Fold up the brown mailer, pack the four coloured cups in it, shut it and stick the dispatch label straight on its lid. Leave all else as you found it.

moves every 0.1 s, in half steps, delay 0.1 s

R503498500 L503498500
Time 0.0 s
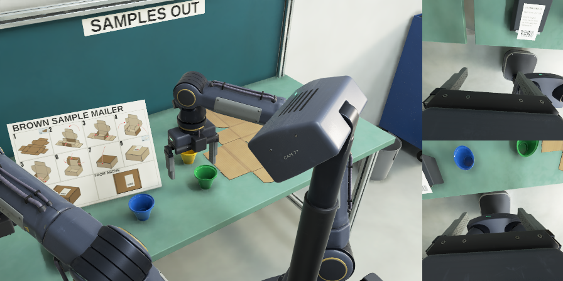C536 R485664446500600500586500551110e560616426 L395664381500600500586500551110e460618338

B501498500
B502493500
B505485500
B508477500
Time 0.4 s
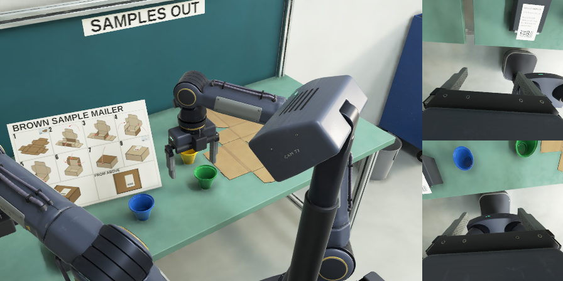C536 R485664447500600500586500551110e560616427 L396664382500600500586500551110e460618339

B510469501
B512462501
B514456501
B516451500
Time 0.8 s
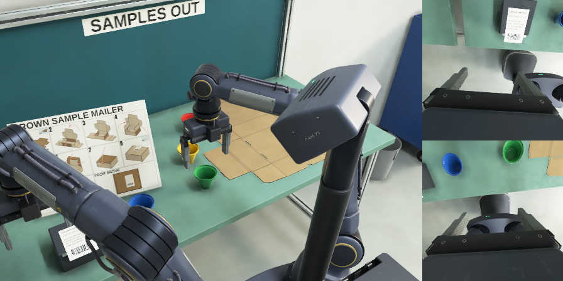C536 R494664456500600500586500551110e569616436 L405664391500600500586500551110e469618348

B519444500
B520440500
R503500500 B521437501
B522434501
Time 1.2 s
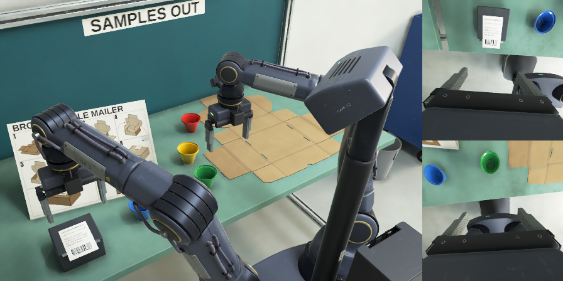C536 R509664474500600500586500551110e584616454 L420664409500600500586500551110e484618366

B523431501
B523429501
B523428501
B523429501
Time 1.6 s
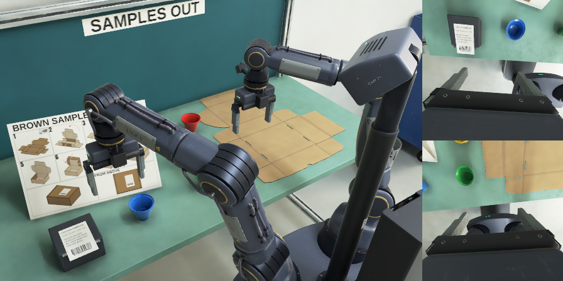C536 R528664497500600500586500552110e603616477 L439664431500600500586500552110e504618388

B523431501
B522434501
B521436501
B519440500
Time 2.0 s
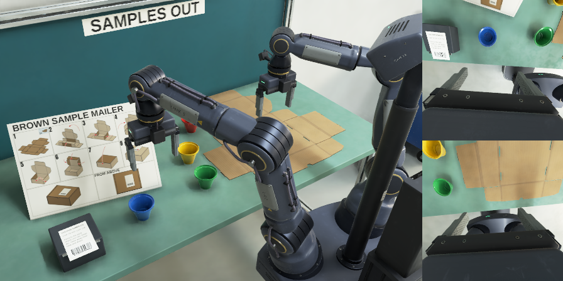C536 R550664522500600500585500552110e623616500 L462664457500600500585500552110e524618411

B518444500
B516450500
B515456501
B513462501
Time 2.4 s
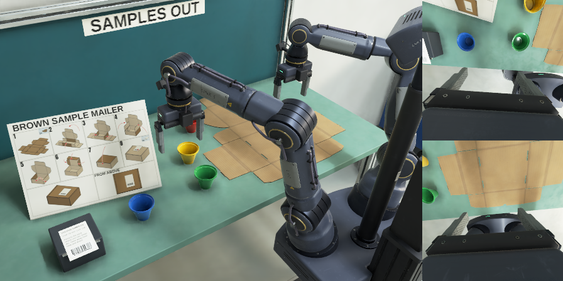C536 R566664540500600500585500552110e639616519 L477664474500600500585500552110e540618430

B510469501
B508477500
B505485500
B502492500
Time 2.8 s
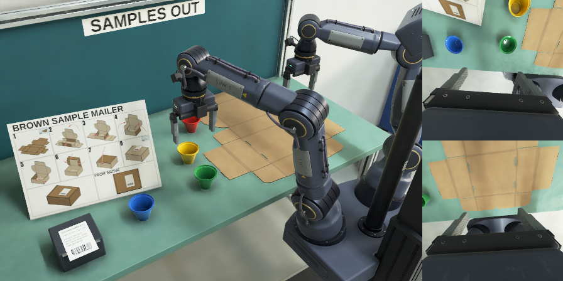C536 R574664550500600500585500552110e648616530 L486664484500600500585500552110e549618440

hold
hold
hold
hold
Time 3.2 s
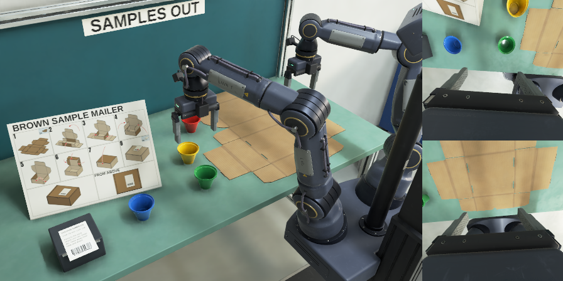C536 R575664550500600500585500552110e650616531 L486664484500600500585500552110e551618442

hold
hold
R537518514500500500460 L534516517500500500460
R572538527500500500460 L566536538500500500460
R599550540500500500460 L593548553500500500460
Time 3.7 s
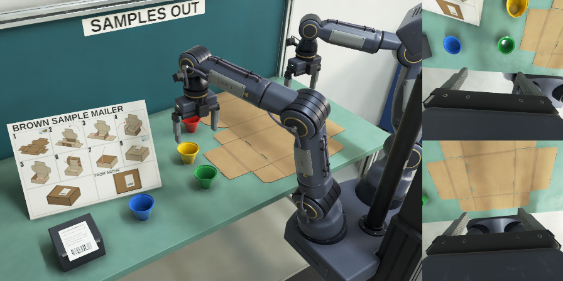C536 R577666551501600500585500552110e652616531 L488666486500600500585500552110e552618441

R607554543500498500460 L599554557
R609558544500498500460 L600558560500498500500
R609560544500500500460 L601560561
R607564543500500500460 L601564558
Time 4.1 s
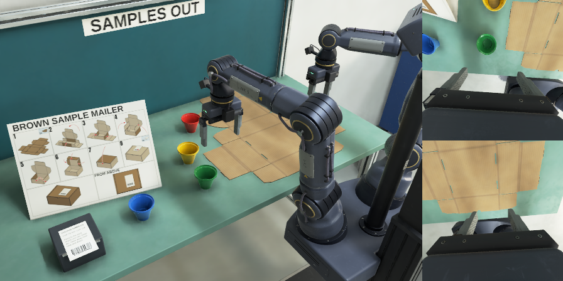C536 R595676559500600500585500553068e670616530 L505676496500600500585500552110e556618436

R604570541500498500460 L596570555503500500500
R596580538500498500468 L588582552503500500460
R581592534 L576592545501500498460
R555608523 L553608533501500498460
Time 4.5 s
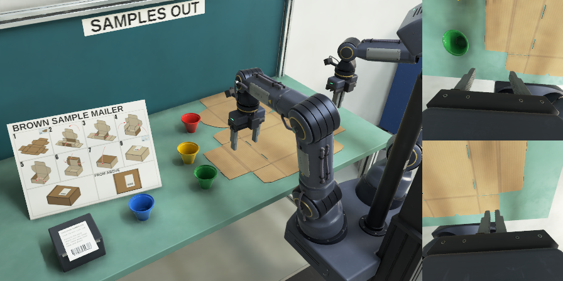C536 R619692569500600499584501554003e683618527 L527692509499600500585501553068e554618437

R532618511 L529618518501500498460
R513606502 L511608505501500498461
R504586501 L503588500
R501550498 L501550498
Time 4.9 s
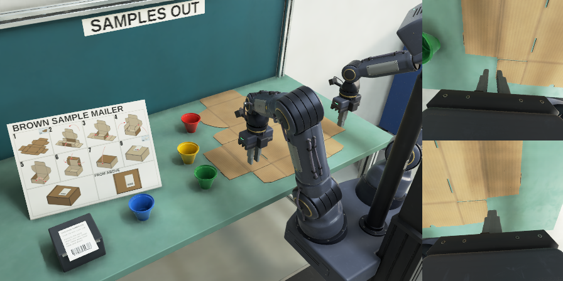C536 R627715572500600499584500554000e679617529 L535715514500600499585500553010e547618447

L501516498502500501500
L501500498
hold
hold
